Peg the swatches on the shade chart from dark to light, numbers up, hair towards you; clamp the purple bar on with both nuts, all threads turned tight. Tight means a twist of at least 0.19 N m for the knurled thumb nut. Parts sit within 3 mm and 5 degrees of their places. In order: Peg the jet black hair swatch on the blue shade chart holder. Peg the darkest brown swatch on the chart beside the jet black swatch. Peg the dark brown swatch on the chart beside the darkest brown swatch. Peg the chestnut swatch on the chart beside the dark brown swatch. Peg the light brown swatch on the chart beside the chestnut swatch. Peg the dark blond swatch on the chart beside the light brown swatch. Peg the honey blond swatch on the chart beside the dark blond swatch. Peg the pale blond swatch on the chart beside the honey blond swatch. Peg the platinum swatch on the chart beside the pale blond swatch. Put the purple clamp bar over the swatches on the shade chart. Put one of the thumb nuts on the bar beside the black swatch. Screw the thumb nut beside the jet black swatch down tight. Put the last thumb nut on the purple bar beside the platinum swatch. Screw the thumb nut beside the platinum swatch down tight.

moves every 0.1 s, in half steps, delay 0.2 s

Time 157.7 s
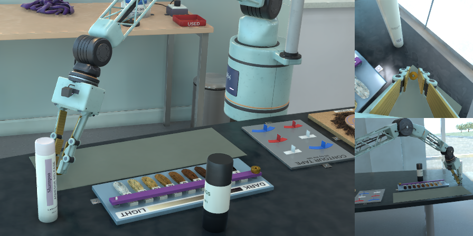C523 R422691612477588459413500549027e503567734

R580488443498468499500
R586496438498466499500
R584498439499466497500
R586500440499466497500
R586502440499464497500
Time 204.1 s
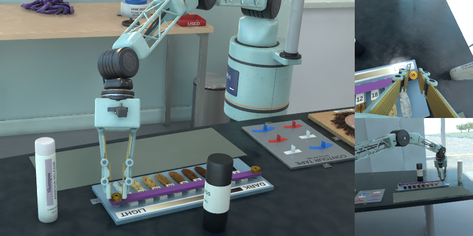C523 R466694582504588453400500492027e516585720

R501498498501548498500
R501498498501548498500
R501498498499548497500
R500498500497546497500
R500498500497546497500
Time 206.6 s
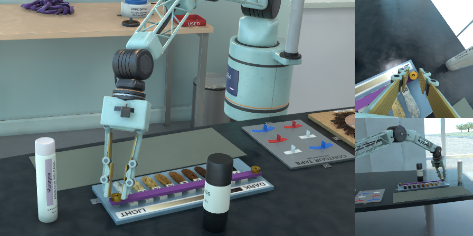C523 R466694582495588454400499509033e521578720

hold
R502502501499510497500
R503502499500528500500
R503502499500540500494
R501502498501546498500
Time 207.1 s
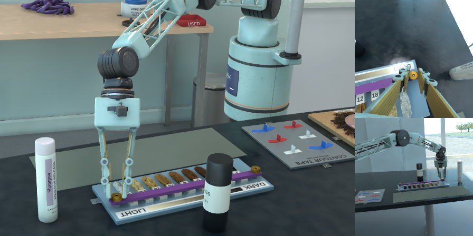C523 R466694582503588453400500493026e517584720

R500502500501548496500
R501502498499548496500
R500502500497546495500
R502502501497546495500
R500502500499546496500
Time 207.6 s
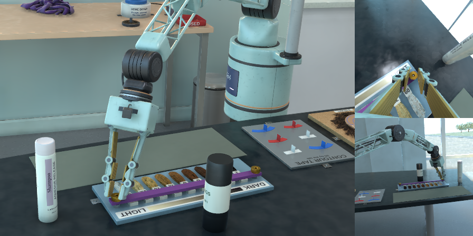C523 R466694581483588457406498533026e527575718

R500502500497548495500
R500502500497548497500
R500502500497544497500
R499502502497536497500
R499502502495522496500
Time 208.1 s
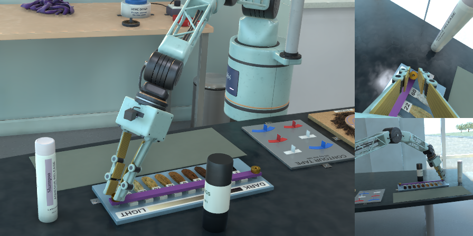C523 R466694581466588468429498570026e535580713

R499502502496508499500
hold
hold
R500502500501500498510
R500502500501496498506
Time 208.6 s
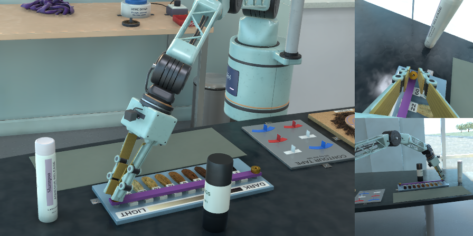C523 R466694582461588473441499581026e537585711

R500500500498484499500
R500498500498472499500
R499496502500460500500
R500500500501454498500
R500498500499452497500
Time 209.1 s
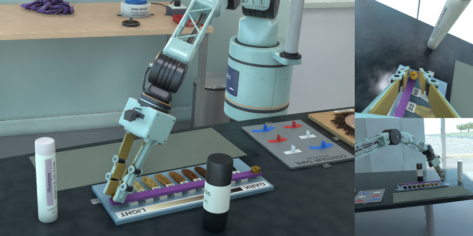C523 R466694582465588468433500574033e536581712

R501496498499452497500
R500500500499452497500
R501500498499452497500
R500498500499450497500
R501500498501448496500
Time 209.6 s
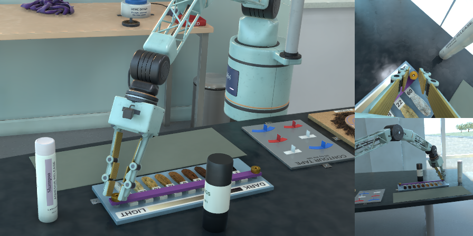C523 R466694581480588457408499540033e528575717

R501502498501452496500
R500502500499458497500
R503500499497468497487
R500500500499482497500
R500504500499500497500
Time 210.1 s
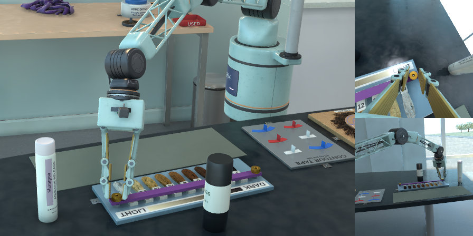C523 R466694581500589454400499498033e518582720

R502498501498518499500
R502500501500534500500
R502500501502544501500
R502500501501548498492
R502498501501548498500
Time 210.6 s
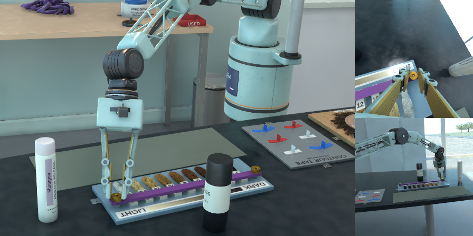C523 R466694581498588453400500503027e519580720

R502498501501546496500
R502498501499546496500
R502498501497546495500
R501498503497546497500
R501498503497548495500
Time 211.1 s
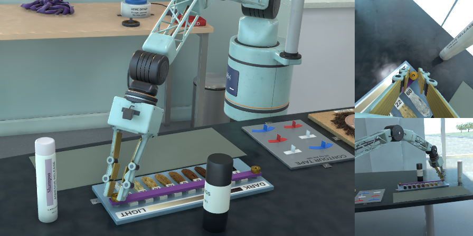C523 R466694581477588459411498545026e529576717

R501498503497546495500
R501498503497540497500
R501498503496528499510
R501498503497512497506
R499498502497494497500
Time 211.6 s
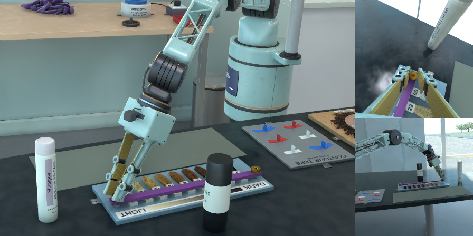C523 R466694581463588471437498577026e537584711

R500500500499478497500
R501500498499464497500
R500496500499456497500
R499498502499452497500
R501498498499450497500
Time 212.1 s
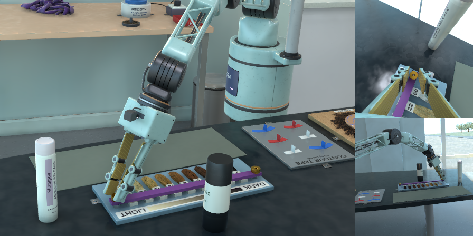C523 R466694581466588468430499571033e535580713

R501500498501452498500
R501500498501452498500
R500500500499452497500
R500500500499450497500
R503502499499450496500
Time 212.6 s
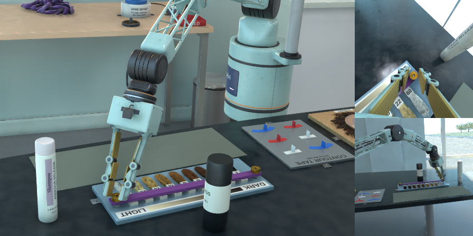C523 R466694581482588457406498535033e527575718

R501502498499456496500
R500502500499462497487
R502500501499474497500
hold
R499502497499510497500
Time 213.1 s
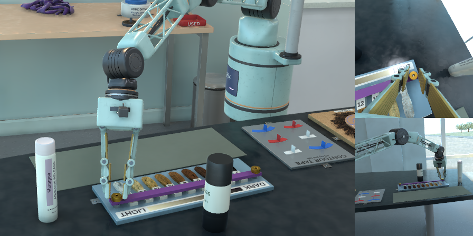C523 R466694581502589454400499495033e518583720

R502502501498528499500
R503502499499540502500
R501500498502546501492
R501500498503548499500
R501500498499546496500
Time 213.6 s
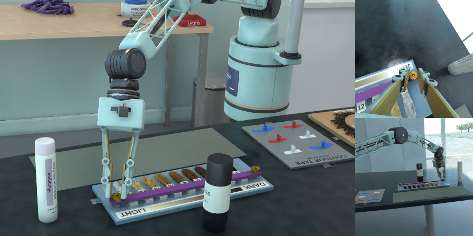C523 R466694582496588453400499507027e520579720

R502500501495546496500
R500500500497546497500
R500500500499546496500
R500500500497548495500
R500500500495548496500
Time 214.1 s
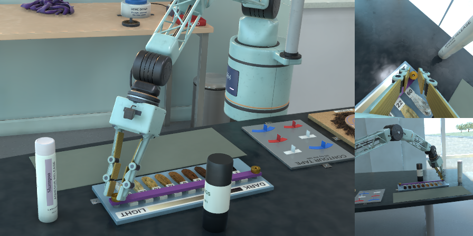C523 R466694582475588459413498549027e530575716

R500500500497542497500
R500500500497534495500
R499500502497522497500
hold
hold
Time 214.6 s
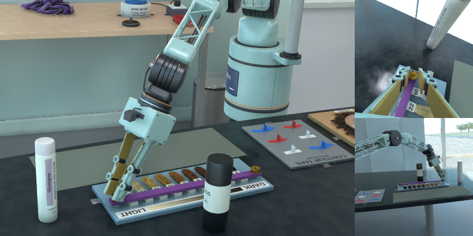C523 R466694582463589473438499579027e537585711

R500500500498502499500
hold
R500500500498500499510
R500500500501498498506
R500500500501490498500
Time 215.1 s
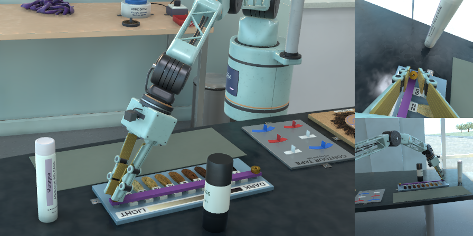C523 R466694582461588473441499581027e537585711

R501500498500478500500
R500498500498466499500
R500498500499456497500
R499498502501452498500
R501498498499450497500
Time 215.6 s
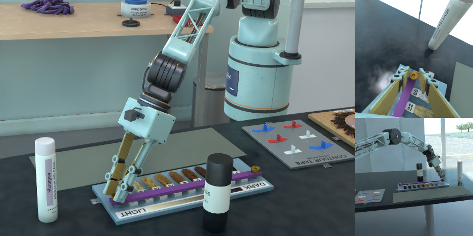C523 R466694581466588467430499571033e535580713

R500498500499452497500
R500500500499454497500
R503500499499452496500
R500502500501450496500
R500502500499450497500
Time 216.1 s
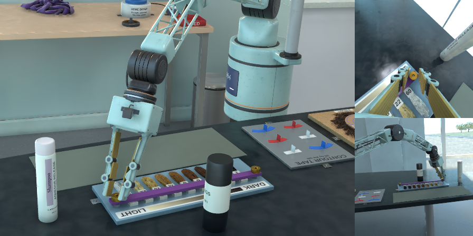C523 R466694581482588456407499536033e527575718

R502502501499454497500
R501500498499462497485
R501502498499476497500
hold
R502498501499508497500
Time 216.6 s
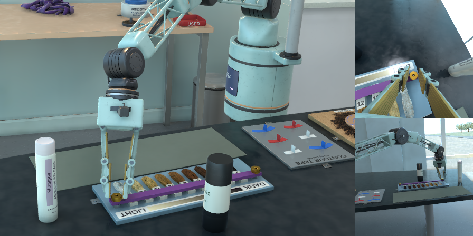C523 R466694581501589454400499495033e518583720

R502498501501526498500
R502498501502540501500
R502498501500548500500
R502498501501548498500
R501498503501546496500
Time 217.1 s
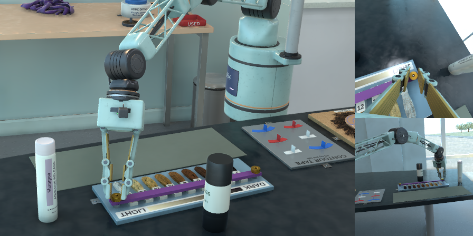C523 R466694581496588453400499507026e520580720

R501498503500546494500
R501498503497546495500
R501498503497546495500
R501498503499548496500
R503498503499548496500
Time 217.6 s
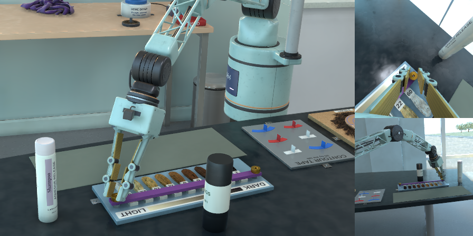C523 R466694581475588459413498549026e530576716

R501498503497544497500
R501498503497536497510
R501498503497520497507
R501498503497504497500
R499498502499486497500
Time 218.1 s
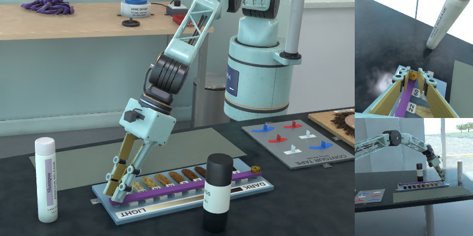C523 R466694581462588472439498579026e537585711

R500500500501470498500
R498496499498460499500
R500498500498454499500
R501500498499450497500
R501498498499450497500
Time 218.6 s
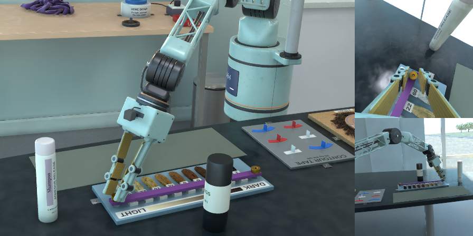C523 R466694582467588466427499569033e534579713

R500500500499452497500
R502500501501452496500
R500500500501452496500
R501502498499450497500
R503502499499452497500
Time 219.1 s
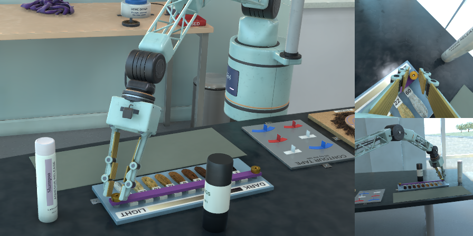C523 R466694582484588456405499531033e526575718

R503504499499458497500
R503500499499468497485
R500502500499482497500
R500502500499498497500
R502500501499518497500
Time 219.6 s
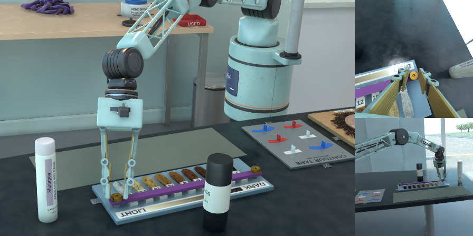C523 R467694581502589454400499493033e518583720

R503500499500534500500
R501500498501544498500
R501500498501548498500
R503500499501548498500
R503500499499546496500
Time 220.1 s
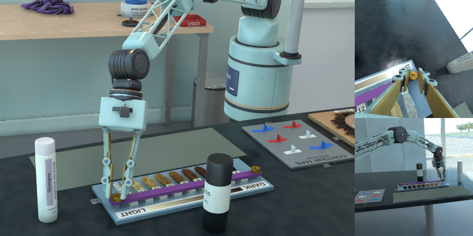C523 R466694581493588453401499512026e521578720

R502500501497546495500
R500500500497546495500
R500500500497548495500
R502500501497548495500
R502500501497546497500
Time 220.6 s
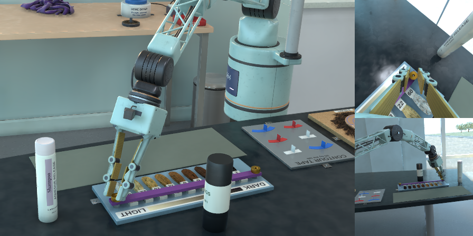C523 R466694581473588461415498553026e531576716

R502500501497540497500
R501500503497528497500
R499500502497514497500
hold
hold
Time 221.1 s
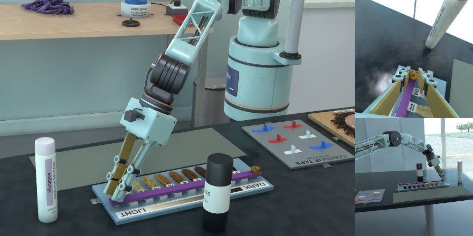C523 R466694581462588473440498580026e537586711

R502500501498502499510
R502500501498498499507
R502500501498486499500
R502500501499472497500
R500496500499460497500
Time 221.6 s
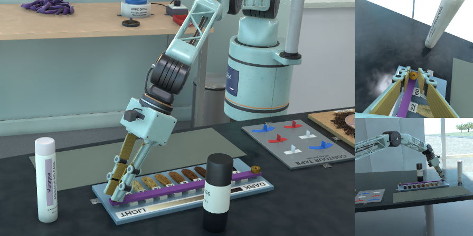C523 R466694582462588472440499580026e537585711

R498496499499454497500
R498498499499450497500
R500498500499450497500
R500500500499452497500
R501500498499452497500
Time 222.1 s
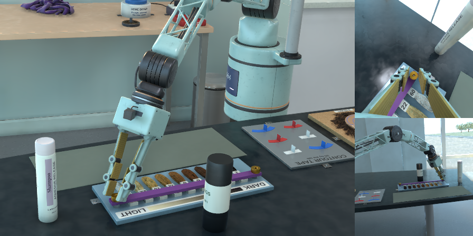C523 R466694581474588461416499554033e531576716

R500500500501452498500
R500500500501450498500
R501502498499452497500
R500502500499458496500
R503502499499468497485
